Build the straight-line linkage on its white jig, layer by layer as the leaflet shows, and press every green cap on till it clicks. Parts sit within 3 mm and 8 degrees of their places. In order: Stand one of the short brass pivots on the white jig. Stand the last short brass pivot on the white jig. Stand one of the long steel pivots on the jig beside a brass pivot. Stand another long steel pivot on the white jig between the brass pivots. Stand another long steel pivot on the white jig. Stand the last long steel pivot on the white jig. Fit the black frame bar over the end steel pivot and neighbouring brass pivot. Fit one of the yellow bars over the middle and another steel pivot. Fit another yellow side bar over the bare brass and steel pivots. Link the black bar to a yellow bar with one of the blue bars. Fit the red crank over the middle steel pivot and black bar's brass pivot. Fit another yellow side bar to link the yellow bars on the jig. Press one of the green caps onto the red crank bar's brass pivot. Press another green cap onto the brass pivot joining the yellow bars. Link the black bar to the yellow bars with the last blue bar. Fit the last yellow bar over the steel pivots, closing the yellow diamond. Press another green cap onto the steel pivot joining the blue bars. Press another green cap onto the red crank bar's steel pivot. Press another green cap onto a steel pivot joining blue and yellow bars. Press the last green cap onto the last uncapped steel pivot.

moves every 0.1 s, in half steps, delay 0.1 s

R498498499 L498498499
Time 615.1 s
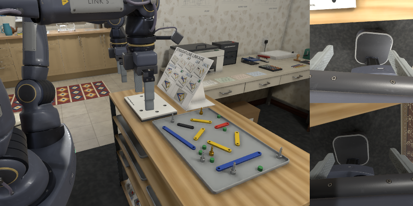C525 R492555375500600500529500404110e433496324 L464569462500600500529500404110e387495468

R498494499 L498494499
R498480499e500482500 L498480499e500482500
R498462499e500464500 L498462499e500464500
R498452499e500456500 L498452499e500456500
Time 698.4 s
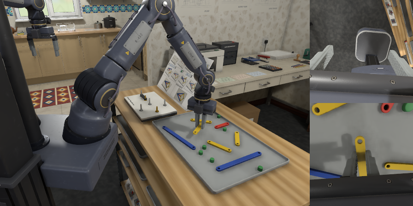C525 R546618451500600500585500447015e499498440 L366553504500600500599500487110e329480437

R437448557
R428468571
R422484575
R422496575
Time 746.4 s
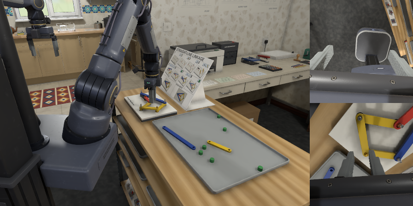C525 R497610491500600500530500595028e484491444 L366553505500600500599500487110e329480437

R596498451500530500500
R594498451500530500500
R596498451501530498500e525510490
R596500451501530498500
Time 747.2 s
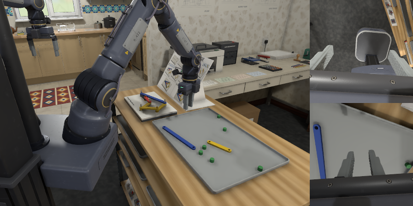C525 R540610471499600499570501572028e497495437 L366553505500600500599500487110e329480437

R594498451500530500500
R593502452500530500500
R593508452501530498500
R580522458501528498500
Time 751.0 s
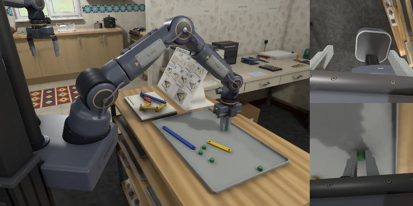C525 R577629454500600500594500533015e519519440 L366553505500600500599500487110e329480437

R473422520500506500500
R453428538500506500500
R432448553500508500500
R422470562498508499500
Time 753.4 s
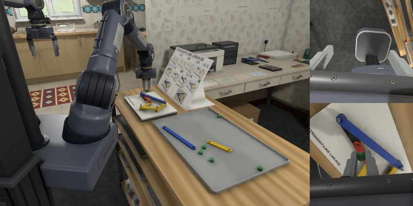C525 R484612530500600500600500499015e461506472 L366553505500600500599500487110e329480437

R495508502
hold
hold
hold
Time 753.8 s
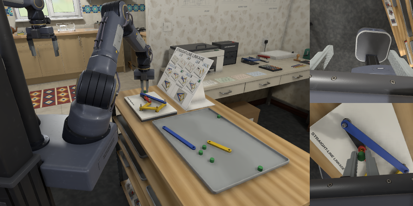C525 R483614531500600500600500498015e461507472 L366553505500600500599500487110e329480436

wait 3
R501500496
hold
R501498498
hold
R501500498
R501506498
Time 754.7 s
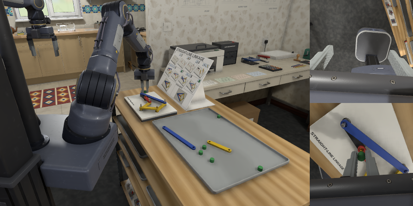C525 R483614531500600500600500498015e461507472 L366553505500600500599500487110e329480437

R500512500
R500514500
R501516498
R499518497
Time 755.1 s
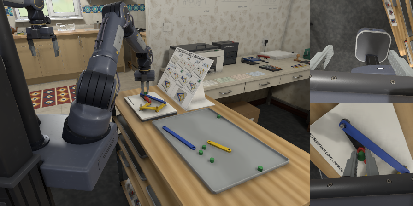C525 R483616531500600500600500498015e462508473 L366553505500600500599500487110e329480437

R499520497
R501520498
R501514498
R501512498
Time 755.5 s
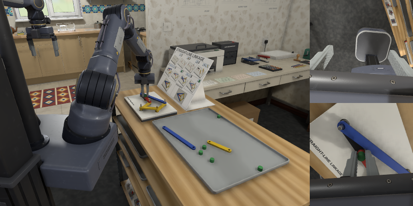C525 R483620531499600500600501498015e462510475 L366553504500600500599500487110e329480437

hold
hold
R501502498
R501492498
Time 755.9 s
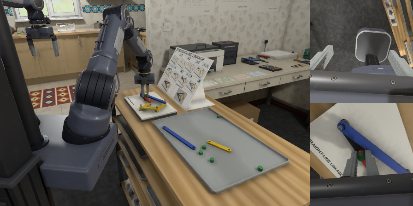C525 R483620531500600500600500498015e462511475 L366553504500600500599500487110e329480437

hold
R501492498
hold
hold
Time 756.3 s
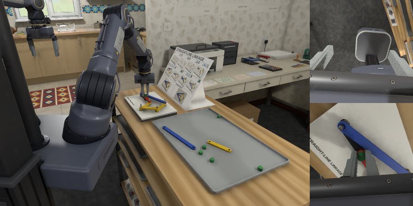C525 R483619531499600500600501498015e462510474 L366553505500600500599500487110e329480437

hold
hold
R501502498
R501506498501500498510
R501506498
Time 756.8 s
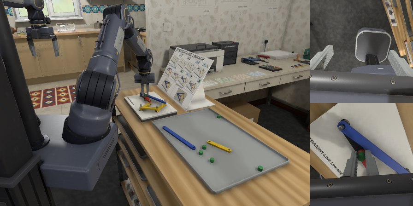C525 R483619531499600500600501498015e462510474 L366553505500600500599500487110e329480436

hold
R501500498500500500500
R501496498500500500503
R499484497
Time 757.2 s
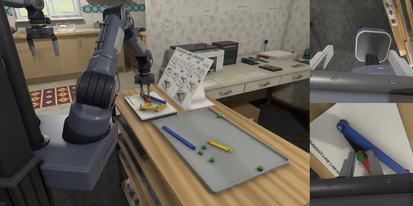C525 R483620531500600500600500498028e462510475 L366553505500600500599500487110e329480437

R502468494500502500500
R513458473500504500500
R527456446500508500500
R543468422500510500500
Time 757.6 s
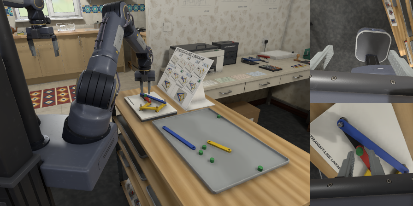C525 R485614529500600500600500497028e462506471 L366553505500600500599500487110e329480437

R553484407500512500500
R555496401500512500500
R553498401500512500500
R554498399499512502500
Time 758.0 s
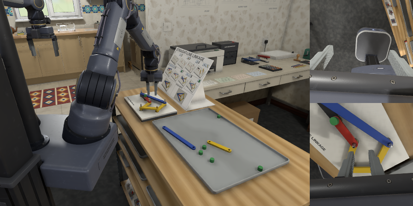C525 R497610508500600501599500487028e470495458 L366553505500600500599500487110e329480437

R556498399497512501500e529478458
R555500401498514499500
R553500401500514500500
R553498401500512500500
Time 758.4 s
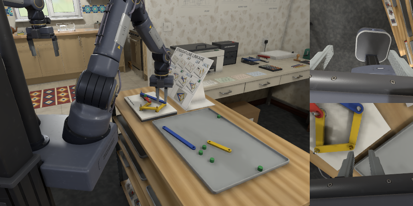C525 R509610486500600500597500477028e478490448 L366553505500600500599500487110e329480437

R556498399498512499500
R556498399498512499500
R553498402500512500500
R553498401500512500500
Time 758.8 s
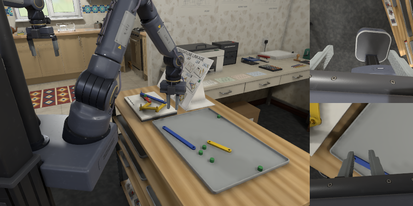C525 R522610465500600500595500469028e485488437 L366553505500600500599500487110e329480437

R553500402498512499500
R555500401498512499500
R553498402500514500500
R553502402500514500500
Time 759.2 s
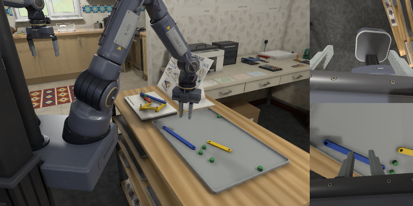C525 R533610446500600500592500461028e490488431 L366553505500600500599500487110e329480437

R552510404501512498500
R545528417499510497500
R537542433498510499500
R521546457500508500500e544536515
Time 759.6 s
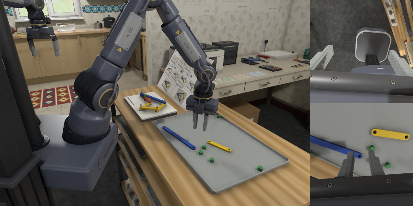C525 R544613427500600500588500453028e498491426 L366553504500600500599500487110e330480437

R509536482500504500500e529526513
R502522494e517516506
R499512497501502498500e507508503
Re502502501
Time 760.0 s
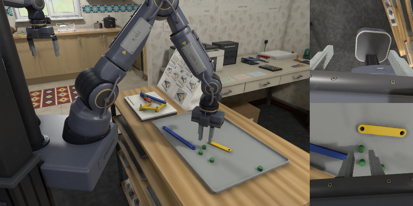C525 R547622421499600500586500449028e505498428 L366553505500600500599500487110e330480437

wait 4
R498498499
hold
hold
R496508499
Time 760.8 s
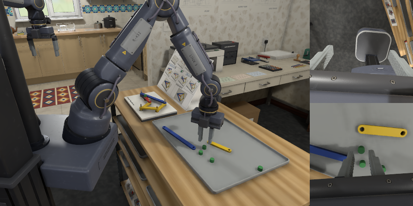C525 R547622421500600500586500449028e505498429 L366553505500600500599500487110e330480437

R496518499
R498524499
R499526497
R499522497500500500500
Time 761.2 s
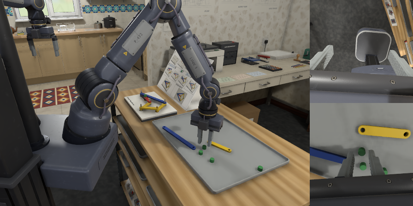C525 R547627421500600500586500449028e509501429 L366553505500600500599500487110e330480437

R499516497
hold
R498500499
R498498499500500500472
